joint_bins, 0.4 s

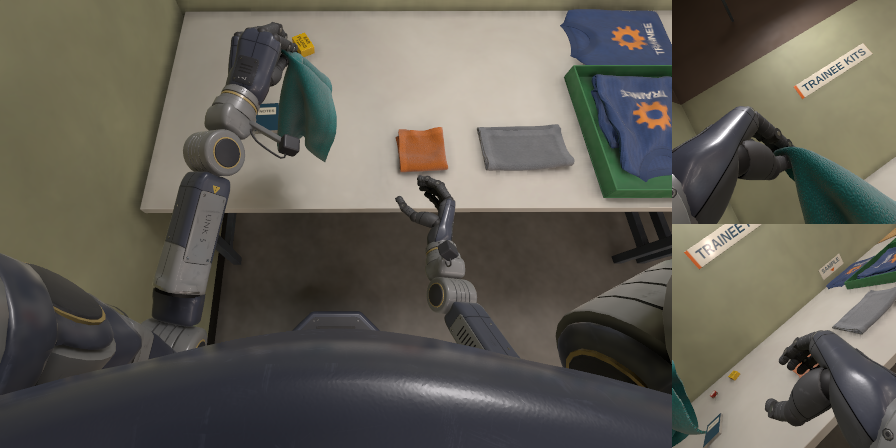R joints -25 -29 9 86 31 27 56, 414 -166 210, 74 62 -26, 66 -75 9, 50, tips 16 15 124, 21 79 125, 4 80 125, -13 81 122, -27 82 109. L joints 54 7 -65 102 -139 12 147, 577 85 427, 80 -29 -53, -50 18 -85, 0, tips 14 -41 125, 24 -53 127, 5 -53 126, -13 -47 121, -28 -49 110. Torso joints 820. Base. Head 0 69. Camera 88 0 855, 36 0 -93, 0 -100 0

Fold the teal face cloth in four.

128 128 128 128 128 128 128 132 128 128 128 128 128 128 128 128 128 128 128 128 128 128 128 128 128 128 128 128 128 128 0 128 128 128 128 128 128 128 128 128 128 128 128 128 128 128 128 128 128 128 128 128
